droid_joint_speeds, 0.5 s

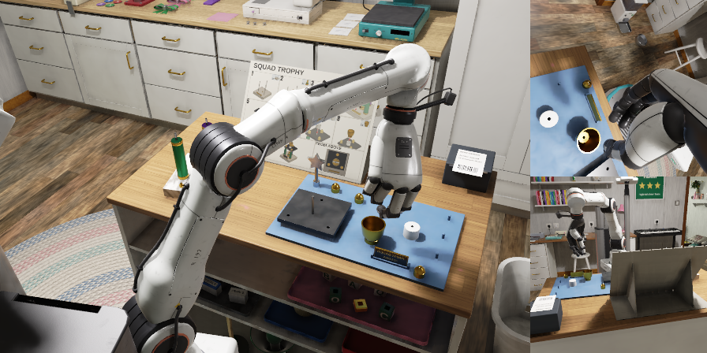R joints 45 25 65 -61 134 65, 434 -411 955, 28 25 -93, -91 -23 -33, 30, tips 21 41 177, 33 92 178, 9 92 178, -14 57 94, -30 55 84. Torso joints 308. Base. Camera -438 -347 1650, 78 19 -59, 20 -98 -5

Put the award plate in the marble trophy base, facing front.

[0.00, 0.15, 0.01, -0.25, 0.18, 0.54, 0.78, 0.000, 0.000, 0.000, 0.000, 0.000, 0.000, 0.000, 0.000, 0.000, 0.000, 0.000, 0.000, 0.000, 0.000, 0.000, 0.000, 0.000, 0.000, 0.000]
